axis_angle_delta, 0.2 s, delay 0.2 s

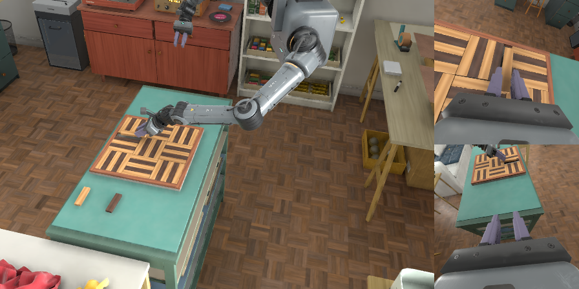R 499 -368 217, 30 76 -57, 93 -36 0, 29. L 718 149 70, 68 -33 -65, -35 -93 10, 22. Base. Camera 611 1545 1234, -13 -73 -67, -99 14 4

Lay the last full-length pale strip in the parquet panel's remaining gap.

right position: 0.0 0.0 0.0
left position: 1.2 -0.2 -0.7; rotation: -0.93 0.35 0.08 5.6; gripper: 1.6
base: 0.0 0.0 0.0
